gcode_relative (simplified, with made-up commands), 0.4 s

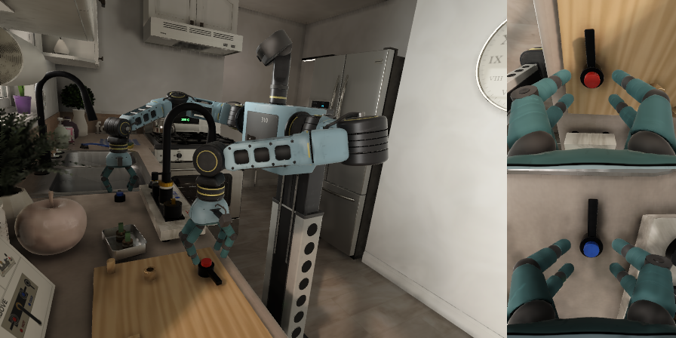R 544 -260 55, 0 0 -100, -100 6 0, 50, tips 19 -33 131, 19 33 131, -19 34 131, -19 -33 131. L 433 294 64, 0 0 -100, 100 -3 0, 50, tips 19 33 131, 19 -33 131, -19 -33 131, -19 33 131. Base. Camera 677 818 412, -54 -81 -24, -84 53 9

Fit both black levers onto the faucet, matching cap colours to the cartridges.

T1 G91 G1 X0.2 Y-0.2 Z-26.9 A0.0 B-0.2 C-1.9 S38.0
T1 M100 (thumb) 0.3 7.6 0.1
T1 M100 (index) 0.0 -6.6 0.0
T1 M100 (middle) 0.0 -6.8 0.0
T1 M100 (ring) 0.0 6.8 0.0
T2 G91 G1 X1.1 Y0.4 Z-26.3 A0.0 B0.1 C3.4 S38.0
T2 M100 (thumb) 0.0 -6.4 0.0
T2 M100 (index) 0.0 6.8 0.0
T2 M100 (middle) 0.0 6.9 0.0
T2 M100 (ring) 0.0 -7.5 0.0
